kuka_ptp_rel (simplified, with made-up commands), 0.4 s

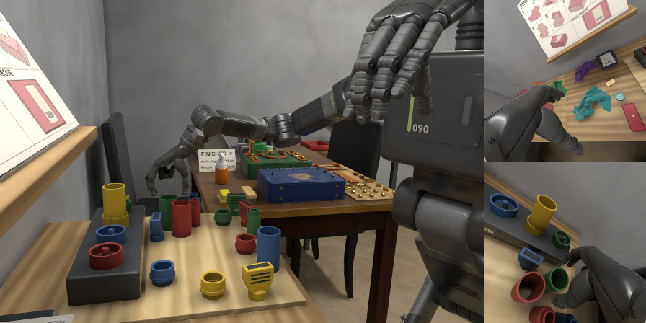R joints 8 62 0 100 41 -72 40, 449 -527 121, 0 0 -100, 87 -50 0, 67, tips 15 5 125, 24 88 126, 6 88 126, -10 40 66, -21 39 59. L joints 99 41 -64 109 71 -102 61, 467 160 406, 0 0 -100, -100 0 0, 96, tips 15 12 123, 21 -106 124, 4 -106 125, -13 -107 122, -28 -104 102. Torso joints 334. Base. Camera 821 406 434, -54 -81 -22, -84 55 2

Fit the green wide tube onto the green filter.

R: PTP_REL {A1 -0.68, A2 -1.27, A3 -0.79, A4 -1.16, A5 -1.46, A6 1.89, A7 -0.03}
R: GRIP(54.0)
R: SET_thumb({thumb_x 0.1, thumb_y 2.5, thumb_z 0.0})
R: SET_index({index_x 0.0, index_y -2.8, index_z 0.0})
R: SET_middle({middle_x 0.0, middle_y -4.7, middle_z 0.0})
